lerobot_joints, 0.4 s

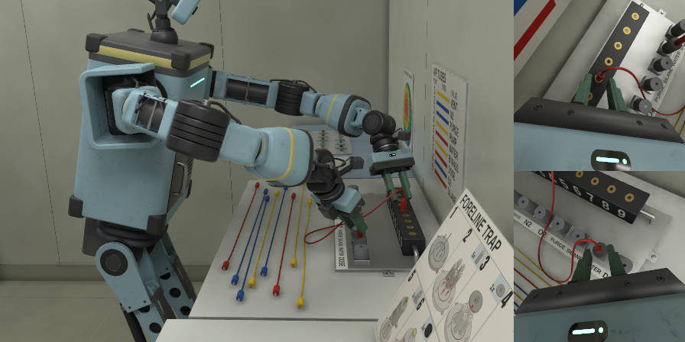R joints 105 56 -115 108 72 -30 17, 519 -222 79, 44 42 -79, 69 -73 -1, 28. L joints 91 9 -89 50 102 -49 -39, 643 -23 83, 23 -56 -80, -94 -33 -3, 28. Torso joints 493. Base. Camera 460 -1526 570, -12 96 -26, 99 11 -5
{"right_j1.pos": 105.1, "right_j2.pos": 56.5, "right_j3.pos": -115.1, "right_j4.pos": 107.9, "right_j5.pos": 72.5, "right_j6.pos": -30.4, "right_j7.pos": 16.7, "right_grip.pos": 26, "left_j1.pos": 90.9, "left_j2.pos": 9.0, "left_j3.pos": -89.4, "left_j4.pos": 50.3, "left_j5.pos": 102.1, "left_j6.pos": -48.6, "left_j7.pos": -38.6, "left_grip.pos": 26, "t1.pos": 492.7, "forward.pos": 0.0, "left.pos": 0.0, "turn_left.pos": 0.0}

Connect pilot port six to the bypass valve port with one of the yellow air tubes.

{"right_j1.pos": 116.9, "right_j2.pos": 60.3, "right_j3.pos": -115.2, "right_j4.pos": 112.0, "right_j5.pos": 85.3, "right_j6.pos": -51.5, "right_j7.pos": 1.5, "right_grip.pos": 26, "left_j1.pos": 102.4, "left_j2.pos": 15.8, "left_j3.pos": -95.9, "left_j4.pos": 67.8, "left_j5.pos": 97.1, "left_j6.pos": -61.0, "left_j7.pos": -24.2, "left_grip.pos": 26, "t1.pos": 491.6, "forward.pos": -0.2, "left.pos": 0.0, "turn_left.pos": 0.0}
